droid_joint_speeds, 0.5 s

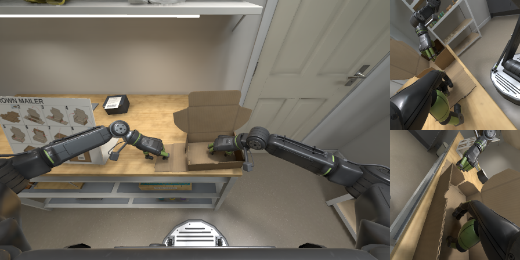R joints 51 52 -70 113 66 -48 -22, 436 -119 878, 22 -3 -97, 26 97 3, 50, tips 13 16 123, 23 81 125, 6 80 125, -10 40 65, -22 40 58. L joints 60 56 -79 98 110 -57 -68, 410 174 869, 0 -8 -100, 8 99 -8, 27, tips 16 -18 107, 16 -76 107, 6 -44 74, -10 -40 66, -21 -39 59. Torso joints 455. Base. Head 0 48. Camera 97 1 1423, 67 0 -74, 0 -100 0

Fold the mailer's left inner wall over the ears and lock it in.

[0.00, 0.00, 0.00, 0.00, 0.00, 0.00, 0.00, 0.47, 0.000, 0.000, 0.000, 0.000, 0.000, 0.000, 0.000, 0.000, 0.000, 0.000, 0.000, 0.000, 0.000, 0.000, 0.000, 0.00, -0.02, 0.00, -0.02, 0.00, -0.01, 0.00, 0.70, 0.000, 0.000, 0.000, 0.000, 0.000, 0.000, 0.000, 0.000, 0.000, 0.000, 0.000, 0.000, 0.000, 0.000, 0.000, 0.000, 0.000, 0.000, 0.000, 0.00, 0.00]
